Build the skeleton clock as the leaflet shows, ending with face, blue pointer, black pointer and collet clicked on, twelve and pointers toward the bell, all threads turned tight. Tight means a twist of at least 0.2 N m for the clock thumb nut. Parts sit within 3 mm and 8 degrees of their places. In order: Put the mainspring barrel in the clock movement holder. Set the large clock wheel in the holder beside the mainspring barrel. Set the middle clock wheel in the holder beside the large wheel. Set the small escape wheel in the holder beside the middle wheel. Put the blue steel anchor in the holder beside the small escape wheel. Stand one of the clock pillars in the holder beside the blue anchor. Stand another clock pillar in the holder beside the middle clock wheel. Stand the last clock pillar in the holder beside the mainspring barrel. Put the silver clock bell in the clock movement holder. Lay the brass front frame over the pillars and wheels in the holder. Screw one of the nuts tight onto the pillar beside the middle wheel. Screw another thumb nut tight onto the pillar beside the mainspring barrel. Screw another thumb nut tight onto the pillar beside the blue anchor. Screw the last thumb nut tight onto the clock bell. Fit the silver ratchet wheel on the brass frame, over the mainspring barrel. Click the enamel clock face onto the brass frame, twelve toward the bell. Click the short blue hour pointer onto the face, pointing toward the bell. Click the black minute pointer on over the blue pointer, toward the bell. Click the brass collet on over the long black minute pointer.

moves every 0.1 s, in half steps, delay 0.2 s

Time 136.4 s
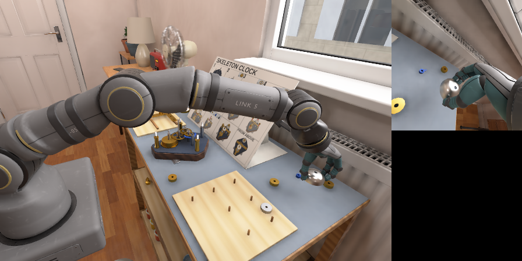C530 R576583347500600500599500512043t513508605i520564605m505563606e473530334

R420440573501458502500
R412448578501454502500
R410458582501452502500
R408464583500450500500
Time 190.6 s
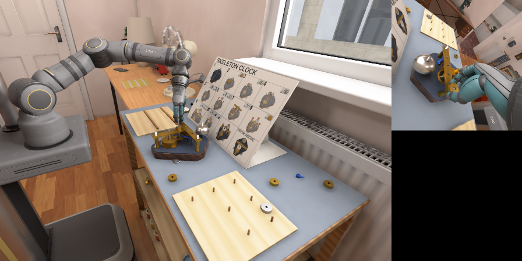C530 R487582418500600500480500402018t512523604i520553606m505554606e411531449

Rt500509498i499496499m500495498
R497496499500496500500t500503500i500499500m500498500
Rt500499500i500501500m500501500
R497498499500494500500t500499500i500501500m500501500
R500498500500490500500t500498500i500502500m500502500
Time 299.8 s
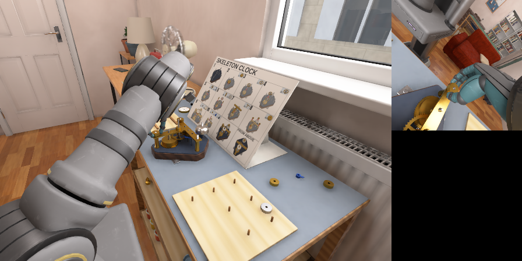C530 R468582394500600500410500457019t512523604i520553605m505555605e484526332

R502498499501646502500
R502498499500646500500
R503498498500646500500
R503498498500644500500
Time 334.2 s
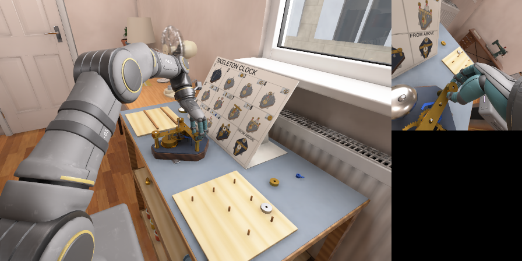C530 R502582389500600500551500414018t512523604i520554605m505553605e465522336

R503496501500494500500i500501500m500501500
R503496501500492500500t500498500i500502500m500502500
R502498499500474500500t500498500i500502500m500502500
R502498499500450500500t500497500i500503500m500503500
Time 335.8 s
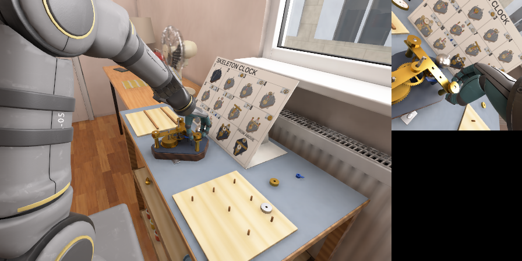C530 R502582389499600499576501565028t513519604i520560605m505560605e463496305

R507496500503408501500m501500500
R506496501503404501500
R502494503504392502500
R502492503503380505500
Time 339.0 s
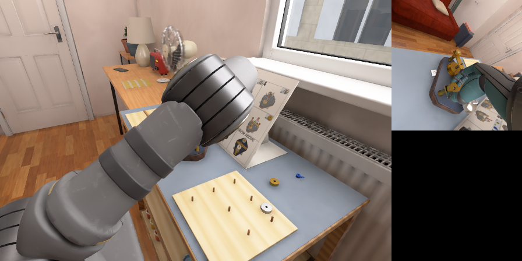C530 R502582390501600500415501552018t513523604i521553605m505554605e504519305

R502500496500640500500
R502500496502626499500
R504498495502610499500
R502498496502598499500
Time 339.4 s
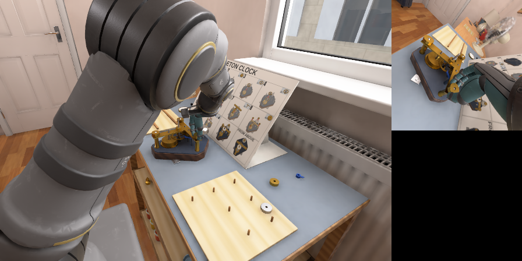C530 R502582390500600498479502598018t511523604i521552605m505555605e490502297

R502496496502594499500
R501496497502594499500
R501496497502596499500
R502496496501608497500
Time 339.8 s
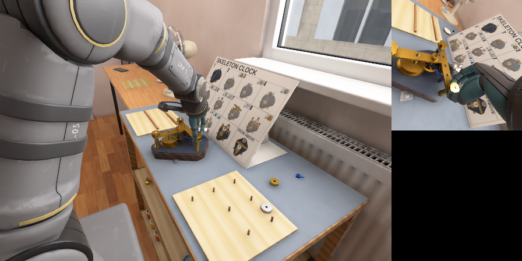C530 R502582390499600499538501592018t511524604i521553605m505555605e471496301

R503496498500624496500t503509498i498493498m500491497
R503496498500636496500
R503496498499640494500
R501496497500642496500
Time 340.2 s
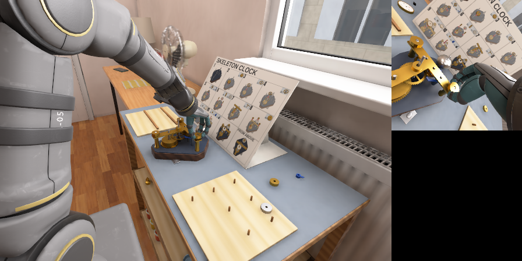C530 R502582390498600500583502555018t512524604i521554605m505556605e462497307

R501496497498642497500m500494498
R499498498499642498500
R498498497497636499500
R498498497497598499500
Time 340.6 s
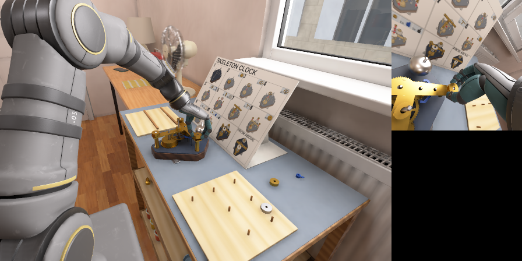C530 R503582390499600501598501478018t513522604i520552605m505554605e459505322

R498498497497554499500
hold
R499498498500506500500t500511497
hold
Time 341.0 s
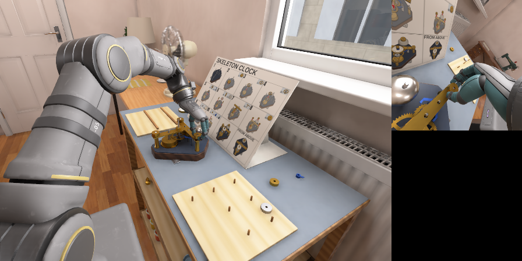C530 R503582390500600500567500426018t513523604i520553605m505554605e461517334

hold
R499496498500498500500t500506499i499497499m500497499
R499496498500496500500t500501500i500499500m500499500
R499496498500494500500t500499500i500501500m500501500
R499498498500488500500t500498500i500501500m500501500
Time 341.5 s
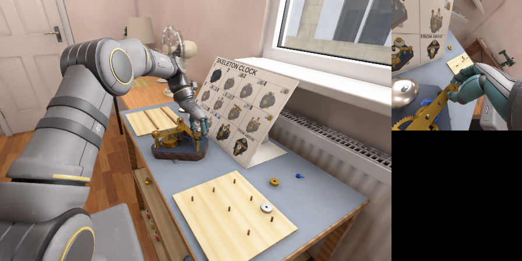C530 R503582390500600500564500423018t513523604i520553605m505554606e462518334

R499498498500470500500t500498500i500502500m500502500
R502498499500448500500t500497500i500502500m500503500
R502498499500414500500t500497500i500504500m500504500
R502498499500386500500t500498500
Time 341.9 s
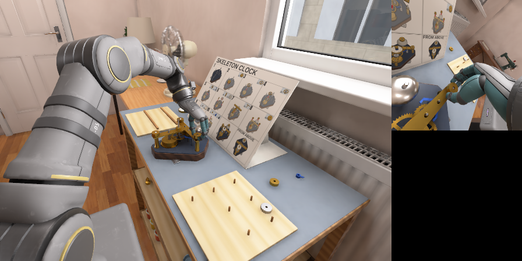C530 R503582390500600500569500428023t513521604i521555606m505556606e461517333

R501498497500366500500i499503500
R499500498500358500500m500501499
R498500497500356500500
R498500497500358500500
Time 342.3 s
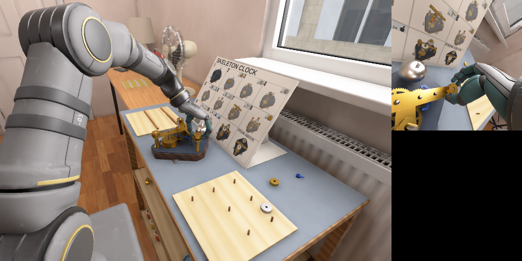C530 R503581390500600500597500476029t513518604i521559606m505560606e458505322

R498498497501370502500
R499498498501386502500
R502498499501398502500
R504498500503404501500
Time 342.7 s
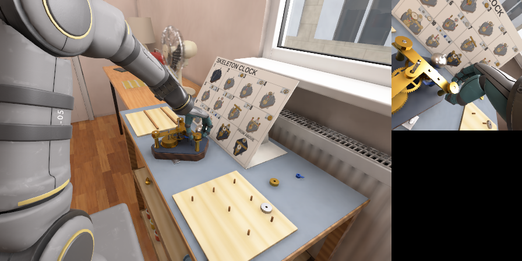C530 R502582389500600499584501554029t513518604i520560606m505560605e461497308

R507496500503408501500
R507496500503410501500
R506496501503396501500
R504494502502380503500
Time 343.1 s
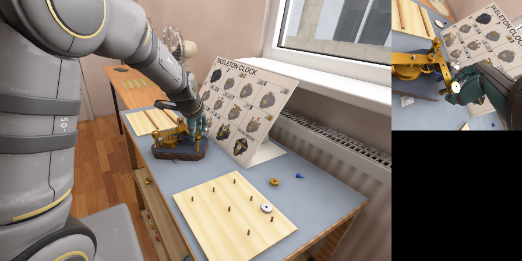C530 R502582389500600498542502591029t513518604i520560606m505561605e469495302

R504492502503364505500
R504492502504358507500
R506492501504356507500
R506494499503356505500
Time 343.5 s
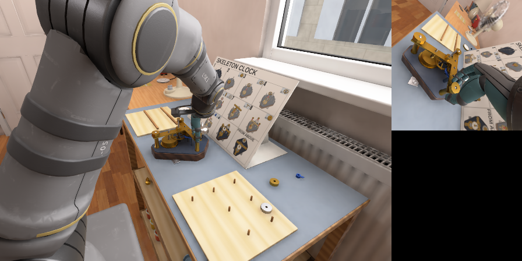C530 R502582389502600497479503598029t513518604i520560606m505561605e487501298

R505498497500356504500
R505500497499356503500
R504502495498356501500
R502502496497358502500
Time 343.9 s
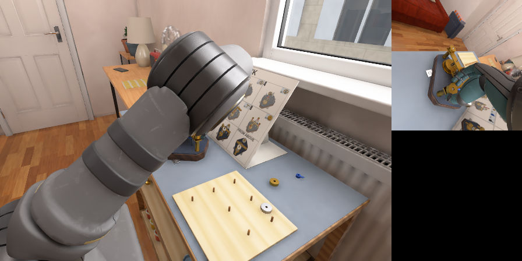C530 R502581390501600501414501551029t513518604i520560606m505561605e502517306

R501502494497394502500
R499502494495438503500
hold
hold
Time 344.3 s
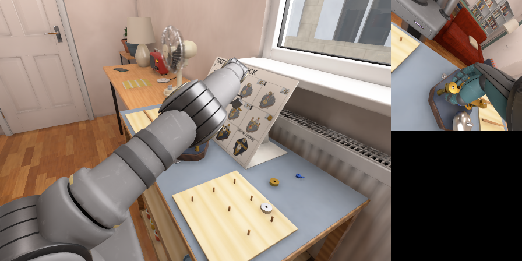C530 R503581390500600501403501476029t513518604i520560606m505561605e499534326

hold
hold
R502500499500502500500t500505500i500494500m500496500
R502500499502504499500m500495500
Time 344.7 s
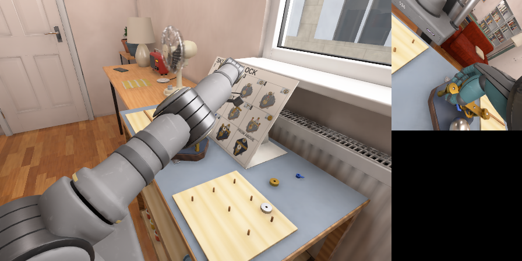C530 R502581389499600500406499465029t513518604i520560606m505561605e496538330

R502500499502506499500t500505500i500493500
R501498497500506500500t500499500i500493500m500495500
R501498497500506500500i500498499m500495500
R502500499500510500500i500499499m500495500
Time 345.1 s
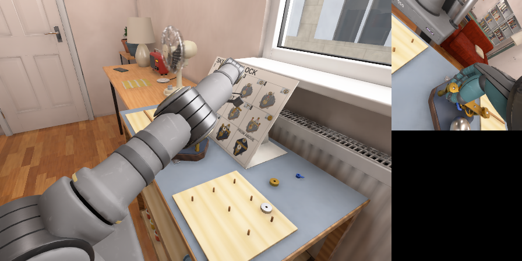C530 R503582390500600500406500467022t513521605i520554606m505556605e497537329

R502500499500528500500t500503500i500495499m500500499
R502498499500552500500t500508499i499493499m500498499
R503498498500584500500t501512497i499491498m500496498
R502498499500612500500t501512497i498491497m500495498
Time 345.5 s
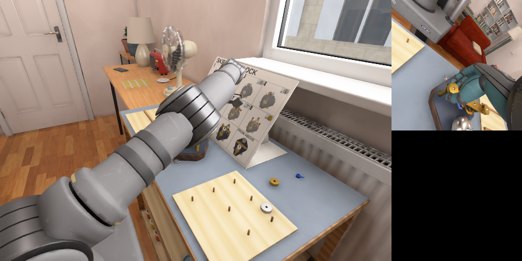C530 R502582390500600500403500476021t513520605i521553606m505554605e498535327

R502498499501632502500t502511497
R501498497501640502500e496400383
R502498496501642502500
R502498496501644502500
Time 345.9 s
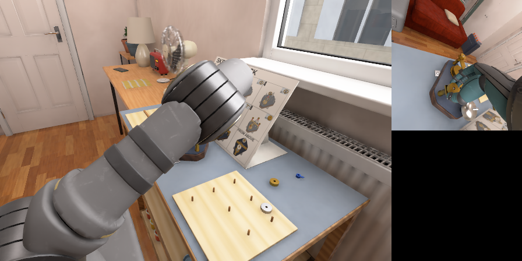C530 R502582390501600500407501537019t512521604i521552606m506553605e503524313

R503498498502644499500
R502500496502642499500
R504500495502628499500
R504500495502616499500
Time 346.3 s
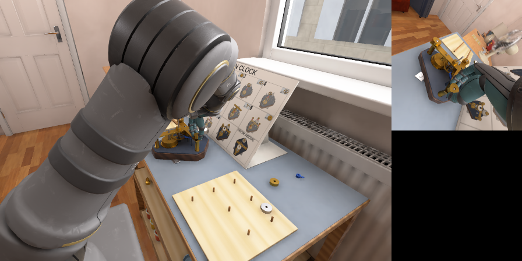C530 R502582390500600499462501593018t512522604i520551606m505554605e495507298

R504498495502604499500
R504496495503598501500
R502496496503594501500t503509498m499493498
R502496496502594499500
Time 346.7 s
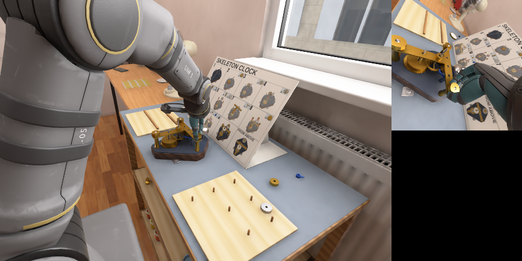C530 R502582390500600498527502596017t512523604i521552606m506555605e476497300

R502496496501606497500
R502496496501620497500
R503496498500634496500
R502496496500640496500
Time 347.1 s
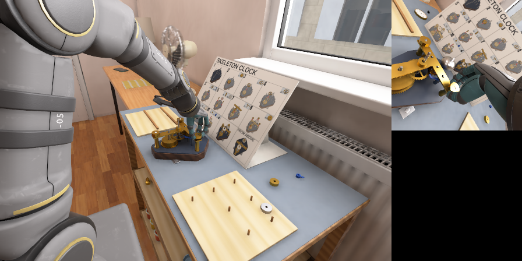C530 R502582390498600499573502568017t513524604i521553606m505555605e464496305

R502496496500642496500
R500496496500642496500
R500498496498642497500
R498498497499636498500t499510497i498491497m500496498
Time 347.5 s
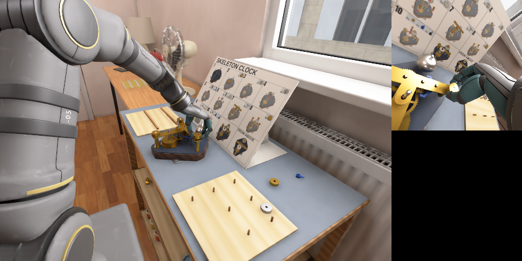C530 R503582390499600501600501496018t514522604i521552606m505553605e458501316

R498498497497600499500
hold
hold
R498496497500506500500
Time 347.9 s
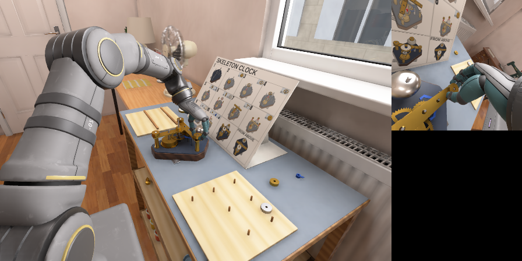C530 R503582390500600500574500433018t513522604i520551606m505554605e459514331

hold
hold
hold
R498498497500496500500t500506499i499495499m500497499
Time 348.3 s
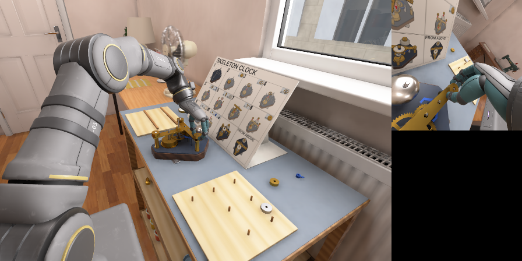C530 R503582390500600500570500428018t513522604i520551606m505554605e460517333

R498498497500494500500t500501500i500499500m500499500
R498496497500492500500t500499500i500501500m500501500
R499498498501488502500t500499500i500502500m500502500
R499498498501470502500t500498500m500503500
R499498498500448500500t500497500i500502500m500503500
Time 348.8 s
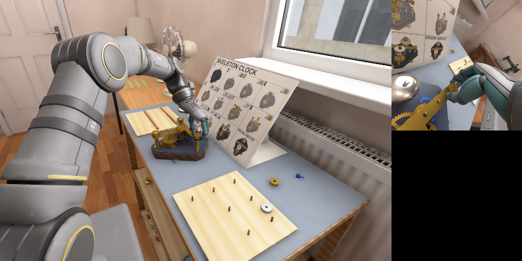C530 R503582390501600500571500430021t514521604i521553606m505555605e460516333

R499498498500414500500t500496500i499504499m500504500
R502498499500388500500
R502498499500370500500t500500499
R499498498500362500500t500501500i500504500
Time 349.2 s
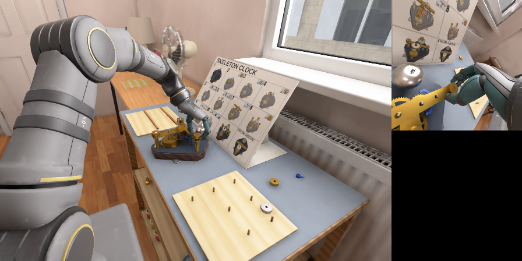C530 R503582390500600500590500457027t513518604i520556606m505558605e458511328

R496500498500358500500t499501500i500503500
R498500497500360500500i500502500
R498498497500374500500
R501498497502390499500
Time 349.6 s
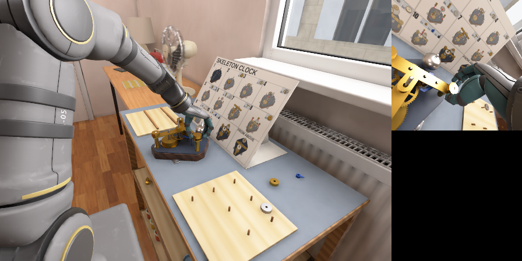C530 R503582390500600499594501533029t513518604i520560605m505560605e459500313

R503498498503402501500
R504498500503408501500
R507496500503410501500
R506496501503410501500
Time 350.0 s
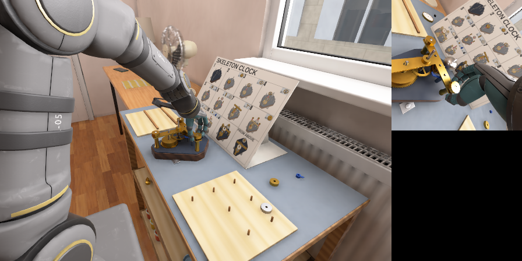C530 R502582389500600499556501583030t513518604i520560605m505560605e464496304

R504496502501396502500
R504494502502380503500
R504492502503366505500
R504492502504360507500
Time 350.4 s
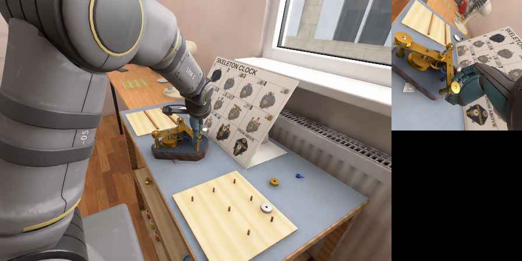C530 R502583389502600498505502600030t513518604i520560605m505560605e477497300

R504492500503358505500
R504496500502358503500
R505500497500360504500
R505502497499360503500
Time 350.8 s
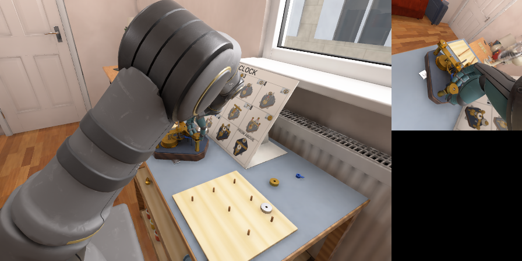C530 R502581390502600500432501573030t513518604i520560605m505560605e496509301

R504502495497360502500
R502502496497362502500
R501502494497396502500
R499502494497440502500
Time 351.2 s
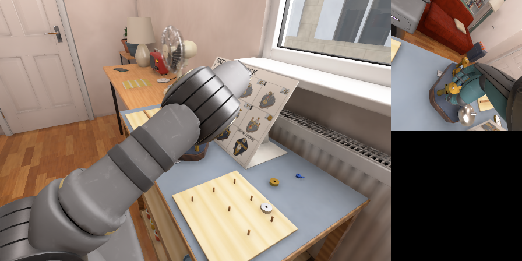C530 R503581390501600501400501502030t513518604i520560605m505560605e503526316

R500500493
R501498494497492499500
hold
hold
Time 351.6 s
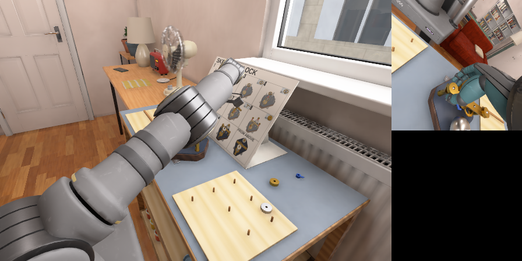C530 R502582390500600501406500467030t513518604i520560605m505560605e497536329

hold
R502500499500502500500t500504500i500496500m501496500
R502500499500504500500t500505500i500495500m501495500
R502500499500506500500m500495500
R502498499500506500500t500504500i500495500m500495500
